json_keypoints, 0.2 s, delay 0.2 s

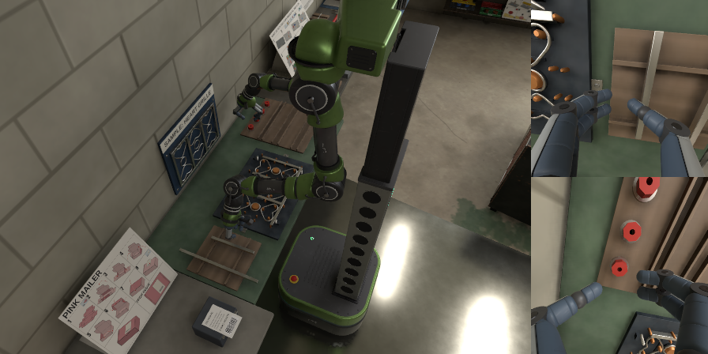R 571 -291 874, -6 -2 -100, -92 -39 6, 42, tips 0 -30 129, 12 29 131, -12 29 131. L 336 314 864, 0 -9 -100, 0 100 -9, 21, tips 0 20 145, 12 -19 147, -12 -18 146. Base. Camera -174 1029 2211, 29 -58 -76, -91 -42 -4
{"right": {"points": [577.9, -288.2, 993.6, 599.5, -279.0, 871.9, 542.6, -302.8, 875.7], "thumb": [0.0, -30.0, 129.0], "index": [11.5, 28.9, 130.7], "middle": [-11.5, 28.9, 130.7]}, "left": {"points": [336.2, 325.5, 983.2, 336.3, 334.8, 861.8, 336.3, 293.8, 865.6], "thumb": [0.0, 19.7, 145.2], "index": [11.5, -18.7, 146.6], "middle": [-11.5, -18.5, 146.3]}, "base": [0.0, 0.0, 0.000]}

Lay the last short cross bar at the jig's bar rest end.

{"right": {"points": [578.1, -288.2, 993.4, 599.7, -279.2, 871.7, 542.7, -303.0, 875.5], "thumb": [0.0, -30.1, 129.0], "index": [11.5, 29.0, 130.6], "middle": [-11.5, 29.0, 130.6]}, "left": {"points": [336.1, 362.7, 977.3, 336.5, 373.4, 856.1, 336.5, 332.5, 859.4], "thumb": [0.0, 19.1, 145.4], "index": [11.5, -18.6, 146.7], "middle": [-11.5, -18.8, 146.4]}, "base": [0.0, 0.1, 0.000]}
